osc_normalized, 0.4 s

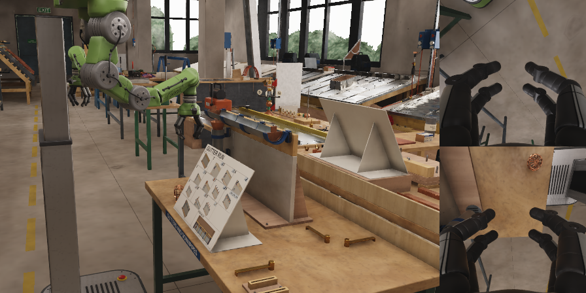R 437 -19 269, -1 2 -100, -100 3 1, 48, tips 18 -32 147, 18 32 147, -18 32 147, -18 -32 146. L 32 590 352, 0 0 -100, -82 57 0, 33, tips 19 24 146, 18 -25 147, -18 -24 147, -18 24 147. Base. Camera -164 -1776 647, 38 90 -22, 92 -39 2

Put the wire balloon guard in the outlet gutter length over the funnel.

[-0.250, -0.310, -0.440, -0.006, -0.012, 0.857, 0.24, 0.000, 0.000, 0.000, 0.000, 0.000, 0.000, 0.000, 0.000, 0.000, 0.000, 0.000, 0.000, -0.002, 0.000, 0.000, 0.000, 0.000, 0.000, 0.47, 0.000, 0.000, 0.000, 0.000, 0.000, 0.000, 0.000, 0.000, 0.000, 0.000, 0.000, 0.000, 0.000, 0.000, 0.000]
